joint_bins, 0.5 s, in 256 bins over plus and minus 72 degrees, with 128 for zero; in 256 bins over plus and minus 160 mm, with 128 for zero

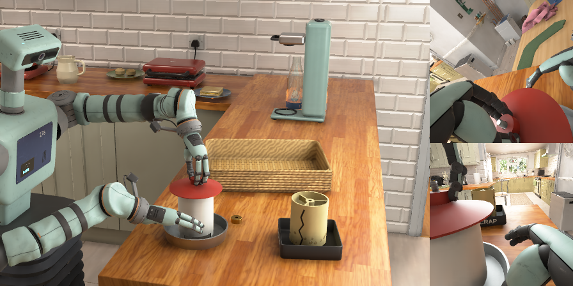R joints 51 58 -38 112 57 -55 109, 582 -129 66, 23 73 -64, 97 -25 7, 81, tips 13 -19 98, 18 98 99, 3 98 101. L joints 99 27 -55 69 99 -85 46, 602 -62 162, -1 -3 -100, -76 65 -2, 20, tips 12 -20 104, 20 -52 106, 5 -54 105. Torso joints 224. Base. Camera 997 -1397 743, -24 91 -33, 97 25 1

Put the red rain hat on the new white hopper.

128 127 128 128 128 127 128 255 128 128 128 128 128 128 128 128 128 128 128 128 128 128 128 128 18 128 128 128 128 128 128 128 128 128 128 128 128 128
